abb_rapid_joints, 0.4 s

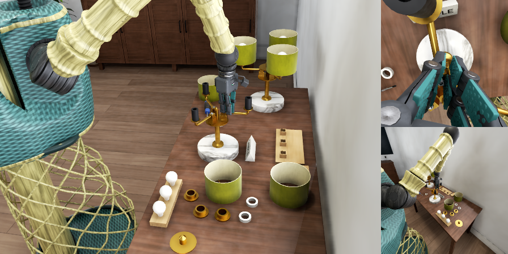R joints 137 29 12 115 -55 -36 104, 658 -301 221, 0 1 -100, -91 -41 0, 9. Torso joints 688. Base. Camera 0 -1370 937, 35 77 -53, 89 -46 -7
MoveAbsJ [137.3,29.0,11.9,115.4,-55.2,-35.7,104.3], vmax, fine, tool0;
g_MoveTo 9.3;
Set_torso [688.4];
Set_base [0.0,0.0,0.0];

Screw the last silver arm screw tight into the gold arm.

MoveAbsJ [139.7,18.8,3.5,117.5,-39.2,-27.0,143.6], vmax, fine, tool0;
g_MoveTo 0.0;
Set_base [0.1,0.0,0.0];
